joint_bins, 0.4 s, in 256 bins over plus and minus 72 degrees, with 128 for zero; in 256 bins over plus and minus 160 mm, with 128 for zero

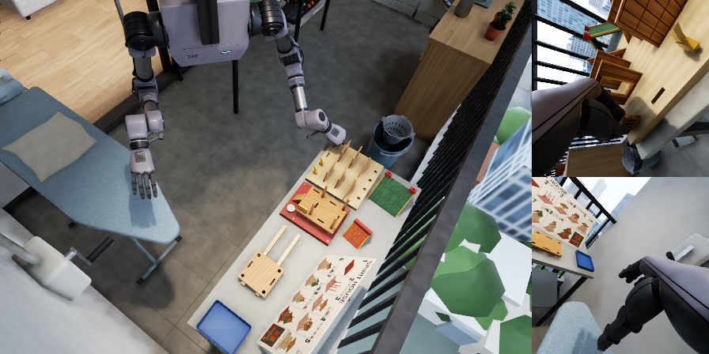R joints -20 8 135 0 -55 0, 419 -301 260, 39 -10 -91, 92 9 39, 96, tips 15 -12 123, 26 105 124, 5 106 125, -16 106 122, -40 102 103. L joints -29 27 90 -27 -59 58, 227 559 33, -32 38 -87, -77 -64 0, 1, tips 14 -38 125, 21 -54 126, 5 -55 126, -11 -40 63, -27 -38 58. Torso joints 619. Base. Camera 1121 -120 1381, -49 18 -85, 25 97 6

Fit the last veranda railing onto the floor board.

128 128 128 128 128 128 255 128 128 128 128 128 128 128 128 128 128 128 128 128 128 128 117 134 150 131 130 114 0 128 128 128 128 128 128 128 128 128 128 128 125 128 128 126 128 128 128 128
